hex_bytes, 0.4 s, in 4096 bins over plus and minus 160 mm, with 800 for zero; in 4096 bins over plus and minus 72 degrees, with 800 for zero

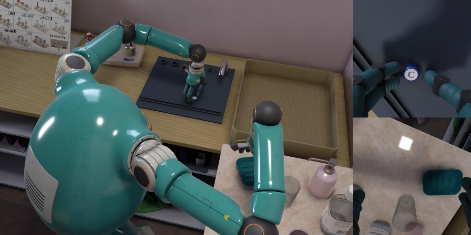R 238 934 672, -1 100 0, -18 0 98, 126, tips 0 -75 146, 12 74 147, -12 74 147. L 94 1156 1216, 0 100 0, 73 0 68, 33, tips 0 25 146, 12 -24 146, -12 -24 146. Base. Camera 1187, 1 73 68, 100 -1 0

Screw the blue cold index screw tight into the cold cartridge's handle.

8008008008008008000008008008008008008008008008008007FF853800800800BE4800800800800800800800800800800800800
